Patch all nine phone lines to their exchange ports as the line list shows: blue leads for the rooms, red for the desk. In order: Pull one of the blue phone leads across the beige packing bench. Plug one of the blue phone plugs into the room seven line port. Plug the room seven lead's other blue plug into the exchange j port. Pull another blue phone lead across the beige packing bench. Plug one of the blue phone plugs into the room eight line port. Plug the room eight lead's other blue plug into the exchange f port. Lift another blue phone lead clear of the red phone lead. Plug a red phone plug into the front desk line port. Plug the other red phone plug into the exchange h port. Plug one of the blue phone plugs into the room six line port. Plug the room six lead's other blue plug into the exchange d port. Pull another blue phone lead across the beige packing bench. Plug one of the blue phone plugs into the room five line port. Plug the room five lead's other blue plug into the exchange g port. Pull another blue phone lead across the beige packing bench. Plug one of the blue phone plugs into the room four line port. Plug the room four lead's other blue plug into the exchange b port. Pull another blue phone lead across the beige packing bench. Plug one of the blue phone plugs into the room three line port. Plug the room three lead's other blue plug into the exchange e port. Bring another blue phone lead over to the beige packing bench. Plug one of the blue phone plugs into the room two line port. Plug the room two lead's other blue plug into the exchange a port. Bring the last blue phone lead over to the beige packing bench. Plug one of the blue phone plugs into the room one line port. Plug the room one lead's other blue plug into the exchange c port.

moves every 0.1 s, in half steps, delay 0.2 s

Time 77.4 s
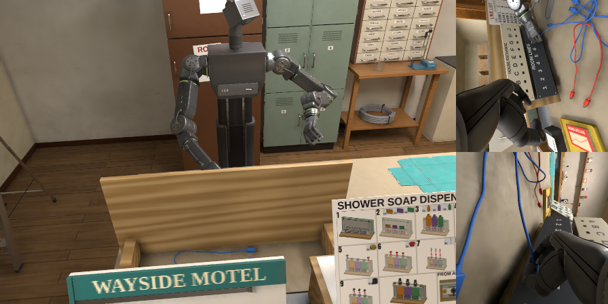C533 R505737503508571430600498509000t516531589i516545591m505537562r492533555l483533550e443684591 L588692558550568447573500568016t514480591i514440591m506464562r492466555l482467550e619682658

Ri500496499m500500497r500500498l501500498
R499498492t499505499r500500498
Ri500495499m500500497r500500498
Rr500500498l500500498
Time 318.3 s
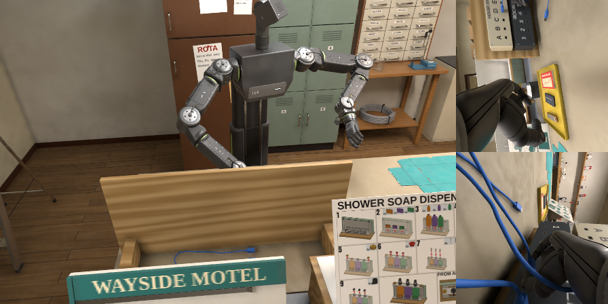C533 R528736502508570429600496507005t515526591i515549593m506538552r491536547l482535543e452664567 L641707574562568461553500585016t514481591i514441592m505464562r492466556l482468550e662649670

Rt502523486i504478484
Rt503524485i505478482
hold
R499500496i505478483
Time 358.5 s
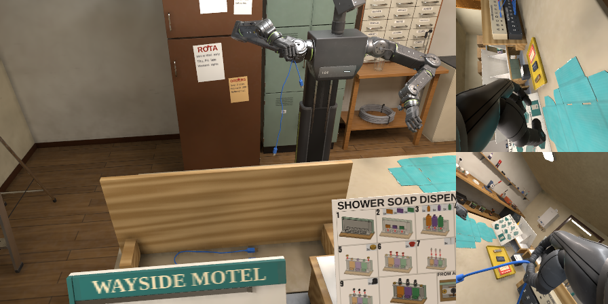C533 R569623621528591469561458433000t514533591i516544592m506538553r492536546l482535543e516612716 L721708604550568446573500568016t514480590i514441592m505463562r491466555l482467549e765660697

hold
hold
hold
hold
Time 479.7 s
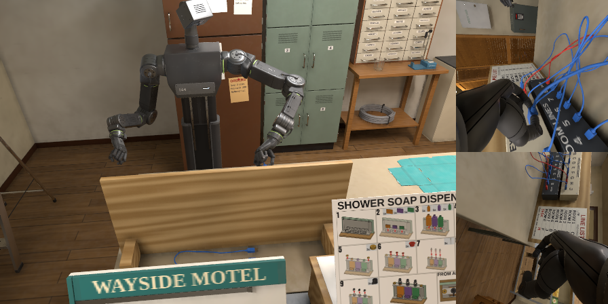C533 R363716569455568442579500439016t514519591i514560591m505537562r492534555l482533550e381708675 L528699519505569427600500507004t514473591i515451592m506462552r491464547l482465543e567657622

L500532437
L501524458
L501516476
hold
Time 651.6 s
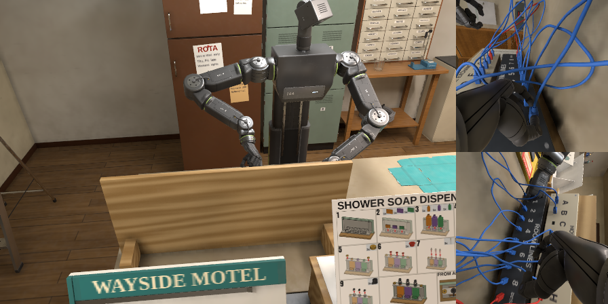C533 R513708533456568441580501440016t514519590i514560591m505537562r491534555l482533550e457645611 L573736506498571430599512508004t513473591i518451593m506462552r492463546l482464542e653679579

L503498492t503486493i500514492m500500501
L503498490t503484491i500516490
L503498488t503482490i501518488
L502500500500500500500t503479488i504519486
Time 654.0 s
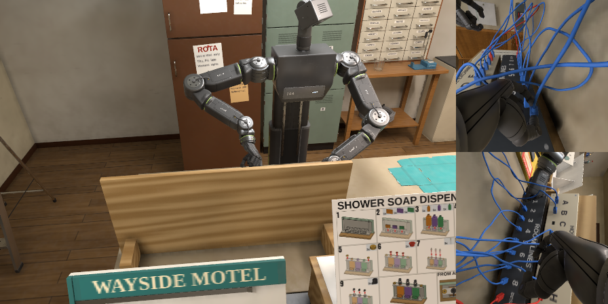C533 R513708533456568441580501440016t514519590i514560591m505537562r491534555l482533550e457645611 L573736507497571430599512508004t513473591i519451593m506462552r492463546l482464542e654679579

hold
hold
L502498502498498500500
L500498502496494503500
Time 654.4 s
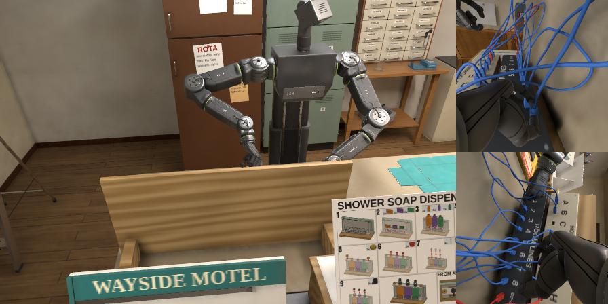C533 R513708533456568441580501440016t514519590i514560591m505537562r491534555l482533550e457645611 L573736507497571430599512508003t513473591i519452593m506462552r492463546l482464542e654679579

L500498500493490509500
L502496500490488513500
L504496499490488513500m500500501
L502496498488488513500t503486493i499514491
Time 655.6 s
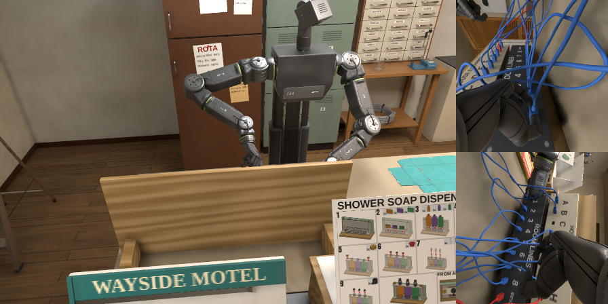C533 R513708533456568441580501440016t514519590i514560591m505537562r491534555l482533550e457645611 L573736505499564423595524518004t515473591i517451593m506462553r492463546l482464542e650692590

L503500488t502480489i502519486
L504500501t502478487i503521484
hold
hold
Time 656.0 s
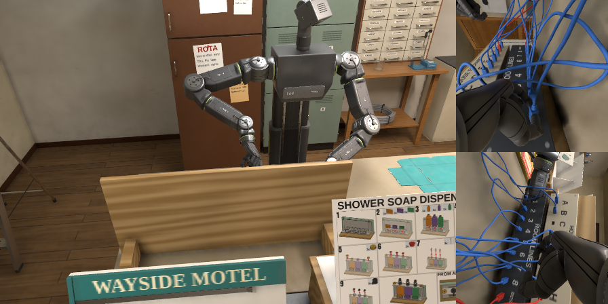C533 R512708534456568441580500440016t514519590i514560591m505537562r491534555l482533550e457645611 L573735505499564423595524518004t516473591i516451593m506462553r492463546l482464542e650692589

hold
hold
hold
L504500502t503476485i505523482
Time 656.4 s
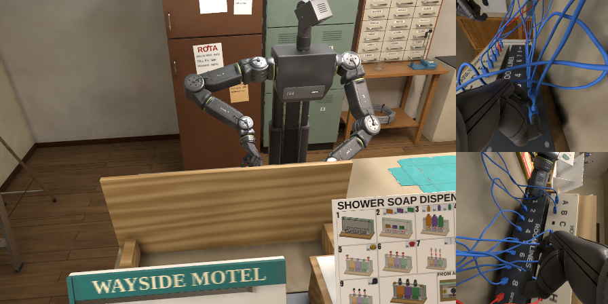C533 R513708533456568441580501440016t514519590i514560591m505537562r491534555l482533550e457645611 L573736505499564423595524518004t515473591i516451593m506462553r492463546l482464542e650692590

L503498506
L501498508t503476484
L501498510t502477486i505522483
Lt501482489i504518487m500500499
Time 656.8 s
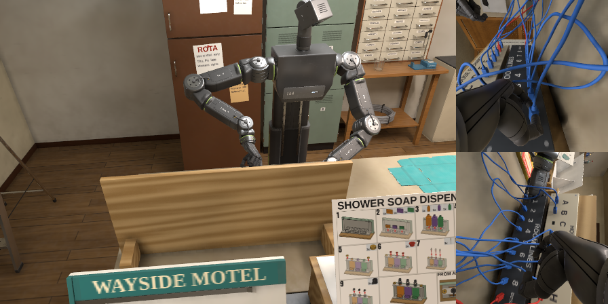C533 R513708533456568441580501440016t514519590i514560591m505537562r491534555l482533550e457645611 L573736506499564423595524518004t515473591i515451594m506462553r492463546l482464542e650692590

L501498506t501486493i503514491
L501498504t501487493
Li503513492
hold
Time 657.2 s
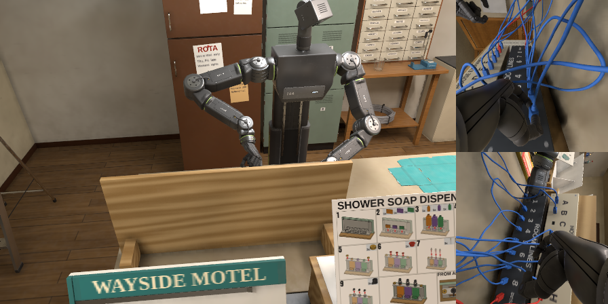C533 R513708533456568441580501440016t514519590i514560591m505537562r491534555l482533550e457645611 L573736507499564423595524518005t515474591i515451594m506462552r492463546l482464542e651693591

hold
L500498502500502500500
L500498502501506496500
L500498500503512490500
L502498500504514486500
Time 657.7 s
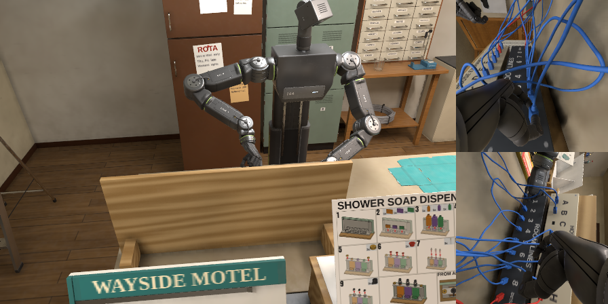C533 R513708533456568441580501440016t514519590i514560591m505537562r491534555l482533550e457645611 L573736507499564423596523518005t515474591i515451594m506462552r492463546l482464542e651692590

L504498499506516485500t501485493i503514491m500500501
L504500501506516485500t502483491i504516489
L504498499504516486500t502481489i504518487
L504498499503510490500t503479488i505520485
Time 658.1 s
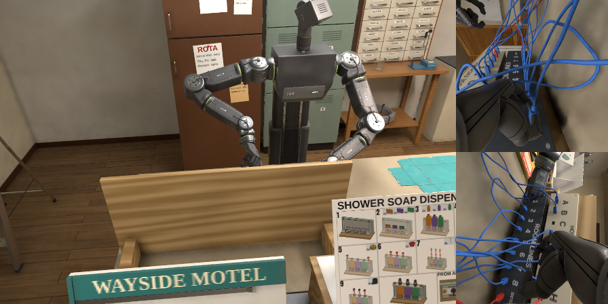C533 R513708533456568441580501440016t514519590i514560591m505537562r491534555l482533550e457645611 L573736506497566425598516510005t515474591i515451594m506462552r492463546l482464542e653684583

L504498497t503477486i505522483
L502498496t503478487i505521484
L501498494t502482490i504517488m500500499
L501498492t501483491i503516489
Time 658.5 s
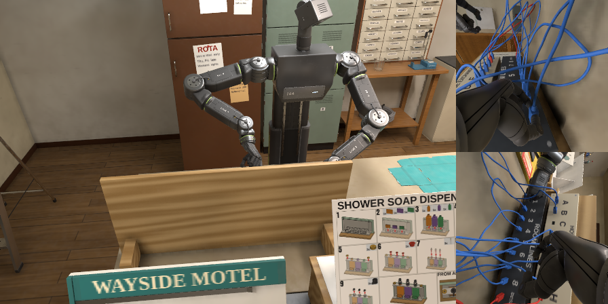C533 R513708533456568441580501440016t514519590i514560591m505537562r491534555l482533550e457645611 L573736506497567426599510505004t515473591i515451594m506462553r492463546l482464542e653679579

L503500490t501481489i504518487
L503500488t501479488i504520486
L502500500t502476486i505522483
Lt501476485i505523482m500500501
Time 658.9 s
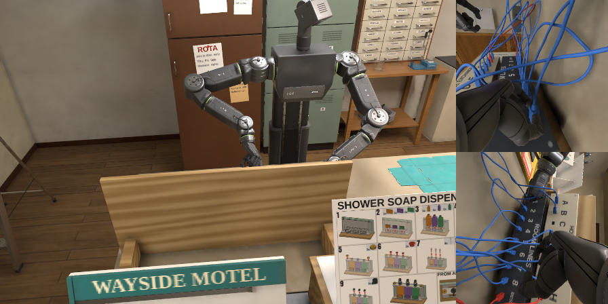C533 R513708534456568441580500440016t514519590i514560591m505537562r491534555l482533550e457645611 L573736505497567426599510504005t517474591i515451593m506462552r492463546l482464542e652679579

hold
hold
hold
hold
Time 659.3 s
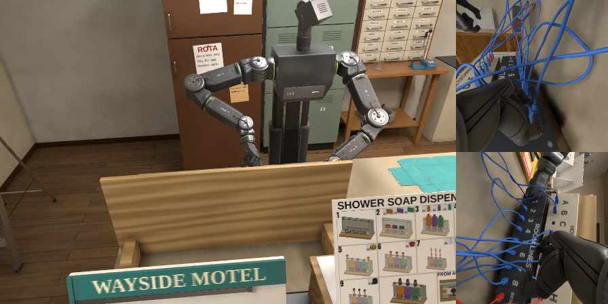C533 R513708533456568441580501440016t514519590i514560591m505537562r491534555l482533550e457645611 L573736505497567426599510505004t517474591i515451593m506462553r492463546l482464542e653679579

L504500502
L503500506
L503500508
L501498510t501477485i505521483
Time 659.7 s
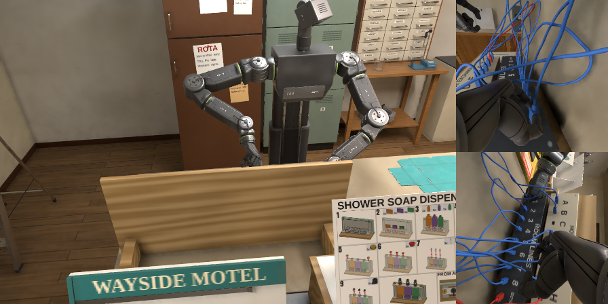C533 R513708533456568441580501440016t514519590i514560591m505537562r491534555l482533550e457645611 L573736506497567426599510505004t516474591i515451593m506462553r492463546l482464542e653679579

Lt501481490i504518488m500500499
Lt500486493i503514492
Lt500487493i503513492
hold
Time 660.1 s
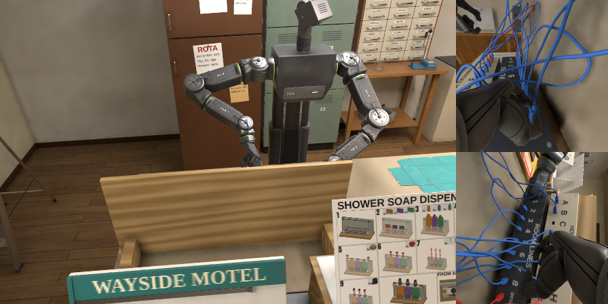C533 R513708533456568441580501440016t514519590i514560591m505537562r491534555l482533550e457645611 L573736507497567426599510505004t516474592i515451593m506462552r492463546l482464542e654680580

hold
L502498502500502498500
L500498502501504494500
L498498500501506490500
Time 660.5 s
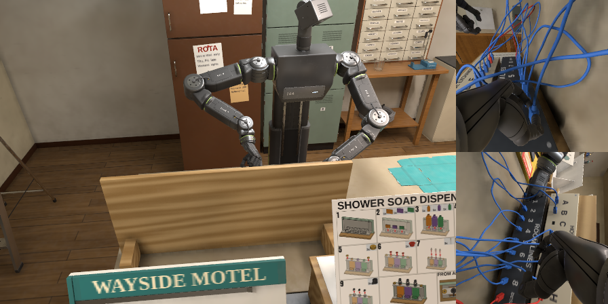C533 R513708533456568441580501440016t514519590i514560591m505537562r491534555l482533550e457645611 L573736507497567426599510504005t516474591i515451593m506462552r492463546l482464542e654679580

L498498500502506488500
L498498498501506490500
L500498498t500485493i503514491m500500501
L502498496t500487494i503513492
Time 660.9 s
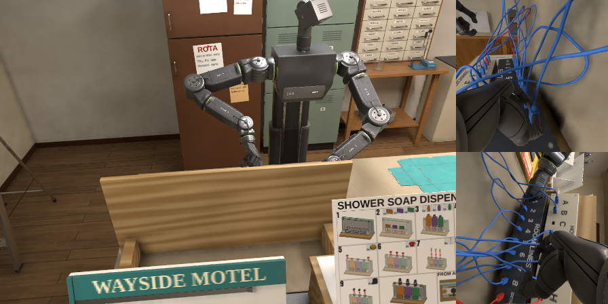C533 R513708533456568441580501440016t514519590i514560591m505537562r491534555l482533550e457645611 L572736506498568427600504501005t516474591i515451593m506462552r492463546l482464542e652675576

L503498494
L503498494
L503498490t501484492i503515490
L503498488t501482490i504517488
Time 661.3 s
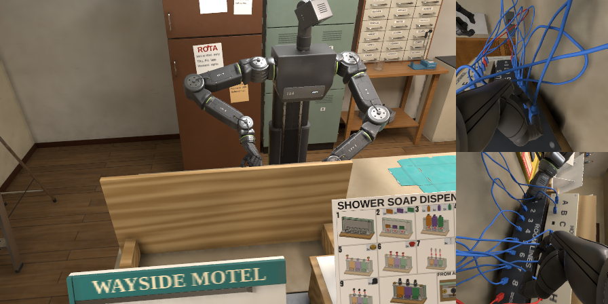C533 R513708534456568441580501440016t514519590i514560591m505537562r491534555l482533550e457645611 L572736506498568427600503500005t515474591i515451593m506462553r492463546l482464542e652674575

L502500500t501479488i504519486l500500501
Lt501478487i504520485
hold
hold
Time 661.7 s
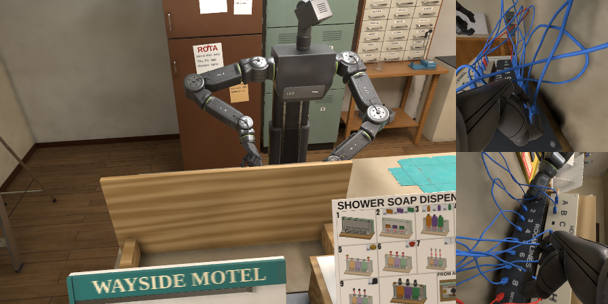C533 R513708533456568441580501440016t514519590i514560591m505537562r491534555l482533550e457645611 L572736505498568427600503500005t516474591i516451593m506462553r492463546l482464543e651674575

hold
hold
L501498504t502477486i505521484
L503498506t502475484i505523482
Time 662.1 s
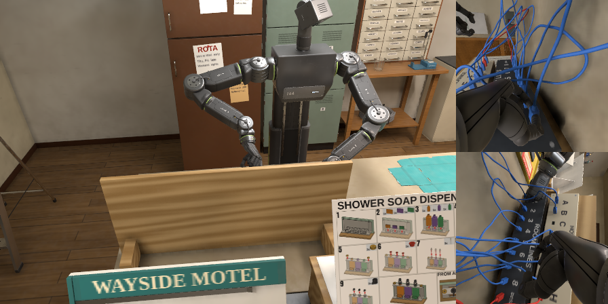C533 R513708533456568441580501440016t514519590i514560591m505537562r491534555l482533550e457645611 L572736505498568427600503500005t516474591i515451593m506462553r492463546l482464543e652674575

L503498508t502477486i505521484
L503498510t501481490i504518488m500500499l500500499
Lt501486493i503513492
Lt500487493
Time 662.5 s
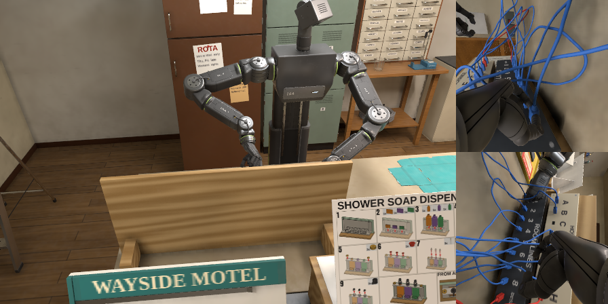C533 R513708533456568441580501440016t514519590i514560591m505537562r491534555l482533550e457645611 L573736506498568427600503500005t516474592i515451593m506462553r492463546l482464543e652674576

hold
Ll500500501
hold
hold
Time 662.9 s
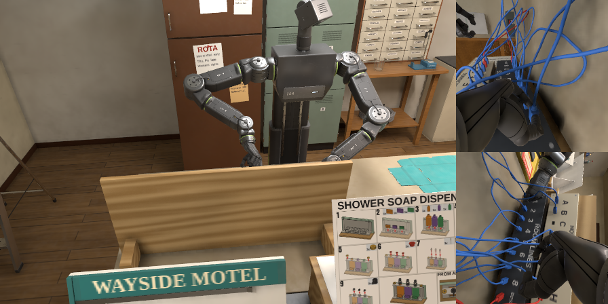C533 R513708533456568441580501440016t514519590i514560591m505537562r491534555l482533550e457645611 L573736507498568427600503500005t515474591i515451593m506462552r492463546l481464542e653674576

L502500502500498498500
L502502498500496498500
L502502496
L503500494
L503498494
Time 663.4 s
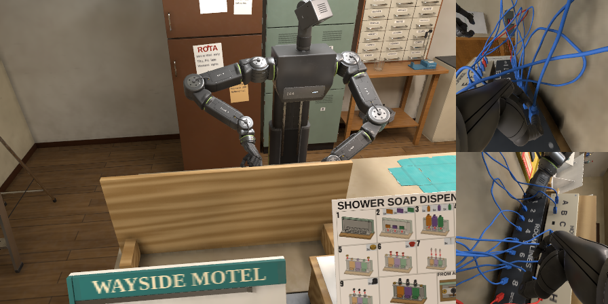C533 R513708533456568441580501440016t514519590i514560591m505537562r491534555l482533550e457645611 L573736506500568427600502501005t515474591i515451593m506462552r492463546l481464543e652675576

L503498494
L503498494
L501498494
L501498492t501485493i503514491m500500501
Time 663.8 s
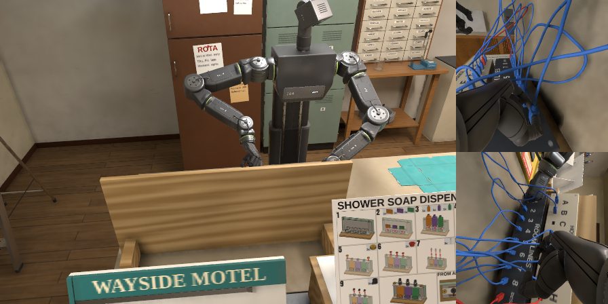C533 R513708533456568441580501440016t514519590i514560591m505537562r491534555l482533550e457645611 L573736505500568427600502502005t515474591i515451593m506462552r492463546l481464543e651674575

L501498490t501483491i503516489
L503500488t501481490i504518488
L503500488t501479488i504520486
Lt502477486i504521484
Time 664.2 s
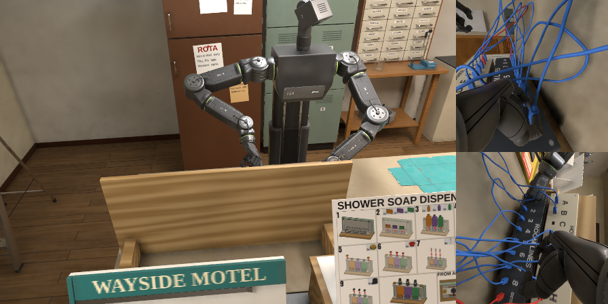C533 R513708534456568441580501440016t514519590i514560591m505537562r491534555l482533550e457645611 L573736504500568427600502502005t516474591i516451593m506462553r492463546l481464543e650674575

L502500500t502475484i505523482
hold
hold
hold
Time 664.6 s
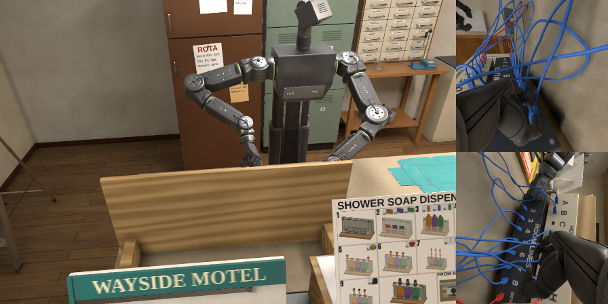C533 R513708533456568441580501440016t514519590i514560591m505537562r491534555l482533550e457645611 L573736504500568427600502502005t516474591i515451593m506462553r492463546l481464543e650674575

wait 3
L502500496
L503500492
L503500490
L503500488
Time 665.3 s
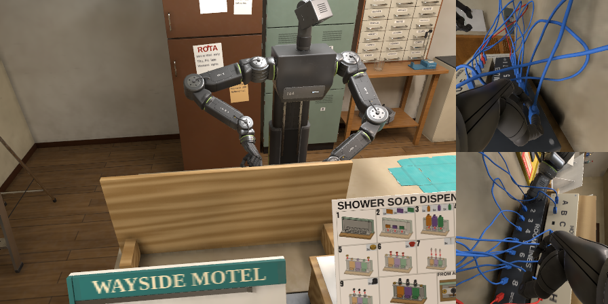C533 R513708533456568441580501440016t514519590i514560591m505537562r491534555l482533550e457645611 L573736504500568427600502502005t515474591i515451593m506462553r492463546l481464543e650674575

hold
L503500490
hold
hold
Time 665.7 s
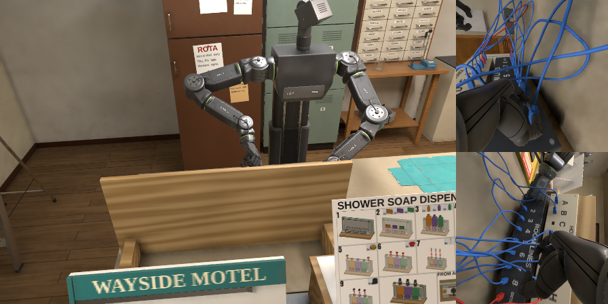C533 R513708534456568441580500440016t514519590i514560591m505537562r491534555l482533550e457645611 L573736504500568427600502502004t516473591i515451593m506462553r492463546l481464543e650673574

L503500494t502476485i505523482r500501500
L502500498t501481489i504517487m500501502r500501501l500500501
L503502506t499492496i501505495m500501506r500502505l501502504
L504502517t499501499i500496498m499500507r500502508l501502504
L502504529t499502500i500495499m500500505
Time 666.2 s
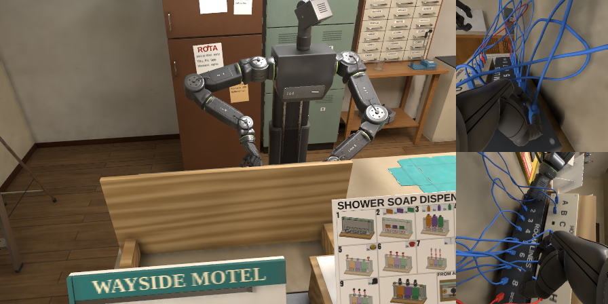C533 R513708533456568441580501440016t514519590i514560591m505537562r491534555l482533550e457645611 L573736504500568427600502502004t516473591i515451593m506463555r492464548l481465544e650673575

L501502536t499503500i499495499m500500504
L502500531m500501503r500500502l500500501
Lt500501500i500499500l500500501
Li500501500l500500501
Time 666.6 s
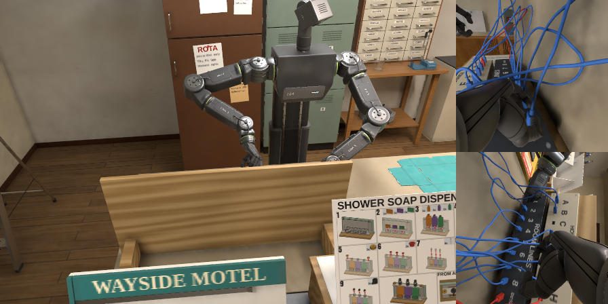C533 R513708533456568441580501440016t514519590i514560591m505537562r491534555l482533550e457645611 L573737508500568427600502502009t514476591i514445591m505463561r492466555l482466547e653676577

Lt500497500i500502500l500501503
Lt500495500i500505500
hold
Li500505500
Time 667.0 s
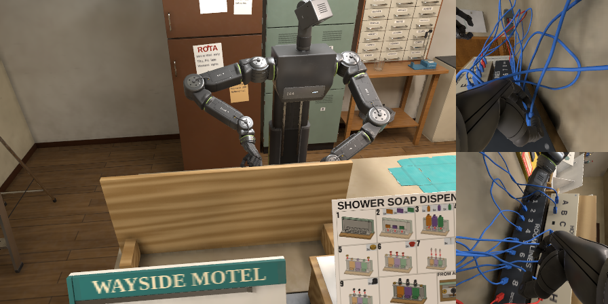C533 R513708533456568441580501440016t514519590i514560591m505537562r491534555l482533550e457645611 L573737508500568427600502502006t514474591i515447592m505464562r492466555l482467550e653676577

Li500504500
hold
Lt500498500i500502500
Lt500499499i500503499l501500499
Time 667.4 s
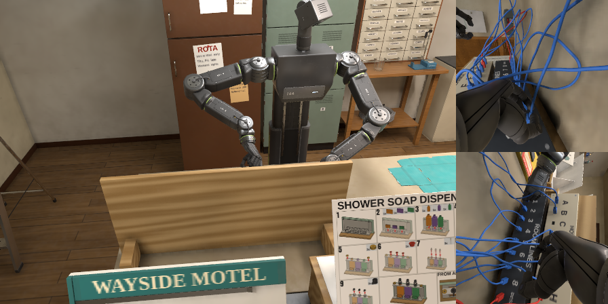C533 R513708533456568441580501440016t514519590i514560591m505537562r491534555l482533550e457645611 L573737509500568427600502502000t514471591i515451592m505464562r492466555l482467550e653676577

Lt501494497i502507496m500500498r500500498l501499498
Lt500500499i500501500m500499500r499500500l501500500
L502498500t500499501i500499501r500500501
L501498494i499498501m500500501r500500501l500500501
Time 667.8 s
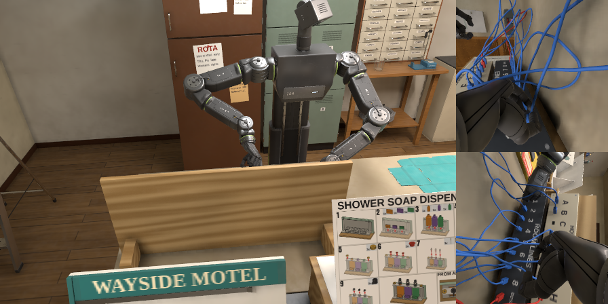C533 R513708533456568441580501440016t514519590i514560591m505537562r491534555l482533550e457645611 L573737509500568427600502502000t515469590i516454591m505464561r492466554l482467549e653676577

L502498488
L502498482i499499500
L503498480
L505498476
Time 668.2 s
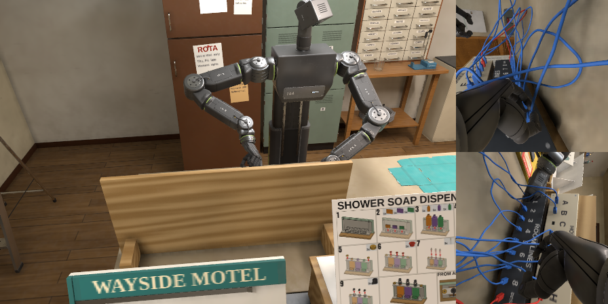C533 R513708533456568441580501440016t514519590i514560591m505537562r491534555l482533550e457645611 L573737507500568427600502502000t516468590i515452592m505463562r492466555l482467550e652676577

L505498474
L505498474t498498499i501503499m500500499r500500499l500500499
L504500482t498494497i501506497m500500497r500500497l500500498
Lt499490496i502509496
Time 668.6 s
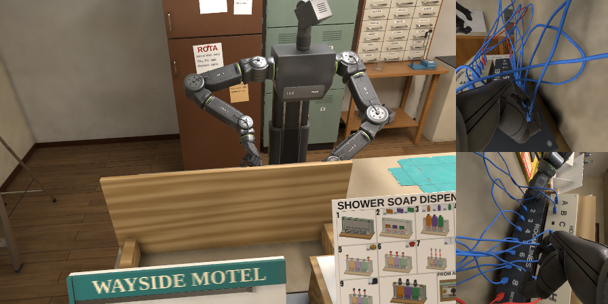C533 R513708534456568441580500440016t514519590i514560591m505537562r491534555l482533550e457645611 L573737505500568427600502502000t517468589i516452591m505464562r492466555l482467550e651674575

Lt499488494i502512494m500500497l501500498
Lt499487494i502513494m500500497r500500498l501500498
L505502489i501512494
L507500493t498492496i501508496m500501500r500500499
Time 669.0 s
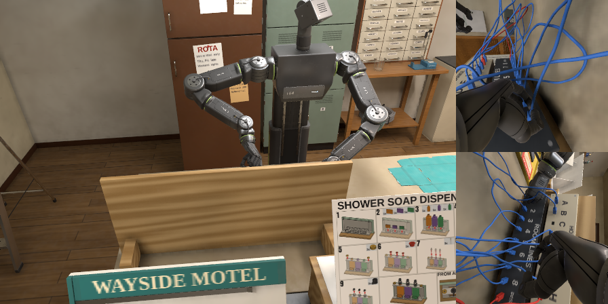C533 R513708534456568441580500440016t514519590i514560591m505537562r491534555l482533550e457645611 L573737505500568427600502501000t518468589i516453590m505463558r492466552l483467547e650674575

L506498499t497501500i500499500m500501503r500500502l500500501
L505492505t497508502i499493502r500500502l500501502
L507484511t496509502i498492502m500499504l500500501
L524472519t496509502i498491502r500500502l500500501
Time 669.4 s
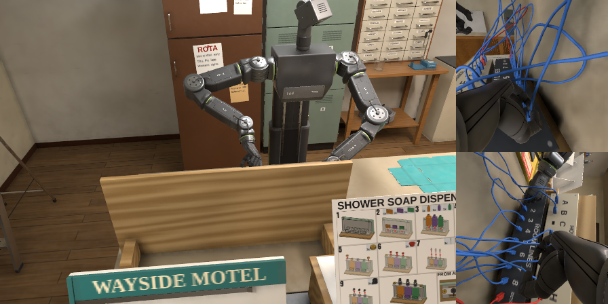C533 R513708533456568441580501440016t514519590i514560591m505537562r491534555l482533550e457645610 L573737505500568427600502502000t517469589i516452590m505464560r492466553l482467548e651674576

L549466526t497507501l500500501
L579470528t499502500i500499500r500500502
L603480527t500503500i500498500l500500501
L615486533i500498500l500500501
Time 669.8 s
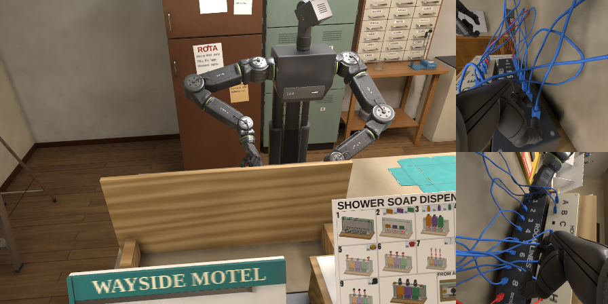C533 R513708533456568441580501440016t514519590i514560591m505537562r491534555l482533550e457645611 L580732509500568427600502502013t513478590i514443592m505463562r492466555l482467549e661672577

L613488545
L601486561
L586484571i500499500
L562486564
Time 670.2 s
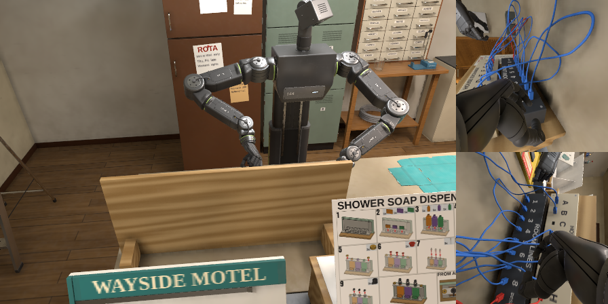C533 R513708533456568441580501440016t514519590i514560591m505537562r491534555l482533550e457645611 L598729516500568427600502502015t514480590i514441592m505463562r492466556l482467550e678669585

L542490550
L523494527
L510498513
hold
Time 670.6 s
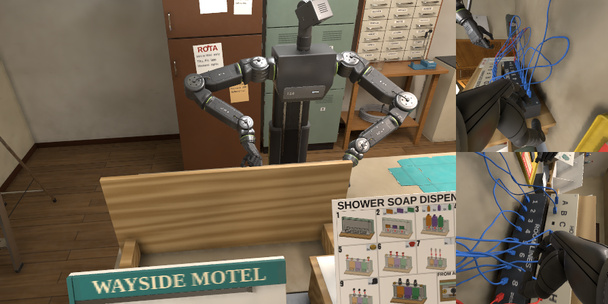C533 R513708533456568441580501440016t514519590i514560591m505537562r491534555l482533550e457645611 L607727525500568427600502502016t514480590i514441592m505463562r492466556l482467550e687668593

hold
hold
R517500508500494500500 L517492508500494500500
R538504515500488500500 L537486513500486500500
R573510525500478500500 L572474523500474500500
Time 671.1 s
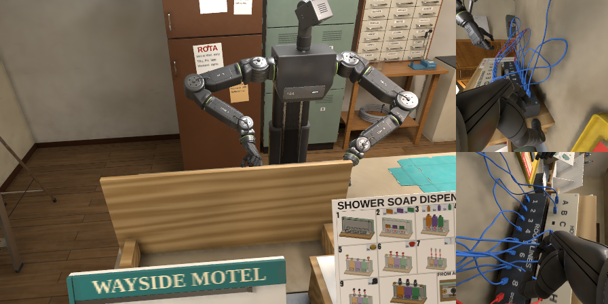C533 R513708533456568441580501440016t514519590i514560591m505537562r491534555l482533550e457645611 L607727525500568427600502502016t514480590i514441592m505463562r492466556l482467550e688667594

R606512538500468500500 L603464531500462498500
R629516545500460500500 L628454538500452498500
R641518548500456500500e537538434 L638450542500448498500e563464589
R645520549500454498500e546540427 L642450542500444498500e559452588
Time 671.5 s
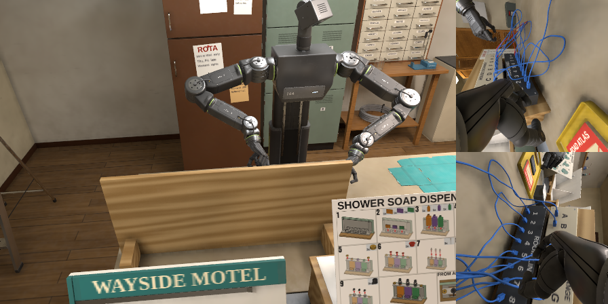C533 R526710537464568436588501452016t514519590i514560591m505537562r491534555l482533550e460649605 L620723529513569428598501519016t514480590i514441592m505463562r492466556l482467550e697666606

R645518549500452498500e554542424 L642450542500444498500e552442583
R645520549500452498500e562542423 L638450542498446498500
R645518549500454498500e572544422 L630452539498450498500
R645518549500454498500e582542422 L605462531500460498500
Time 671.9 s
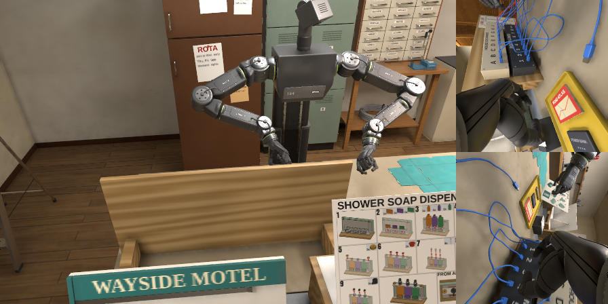C533 R552713545483568429597501478016t514519590i514560591m505537562r491534555l482533550e469656592 L646714536535569437587500549016t514480590i514441592m505463562r492466556l482467550e707657621

R645518549500454498500e590538425 L574472521500470498500
R643520548500452500500e598532428 L541484511
R641520546500452500500e605526433 L517492506
R639518546500454498500e609520437
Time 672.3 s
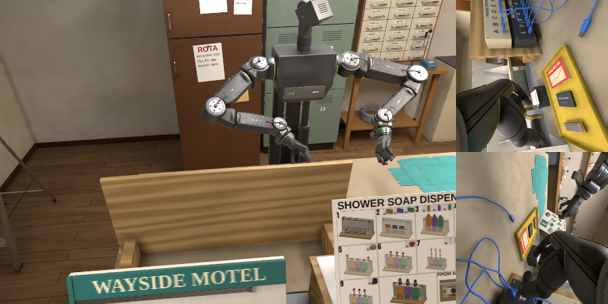C533 R578717554504568427600500505016t514519590i514560591m505537562r491534555l482533550e485663578 L663708542549568446574500567016t514480590i514441592m505463562r492466556l482467550e710649629

R630516543502458498500
R602514535502466498500
R572508523500476500500
R537504513500486500500
